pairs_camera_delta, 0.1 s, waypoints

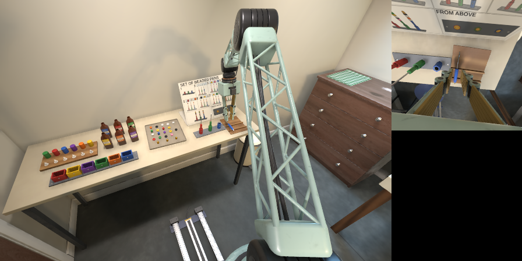R 230 -93 1186, 9 88 47, 93 -24 27, 28. Camera 803, 0 -74 -67

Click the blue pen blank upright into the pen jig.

position x=+3 y=+32 z=+18 rotation rx=+0.1 ry=-0.3 rz=-0.3
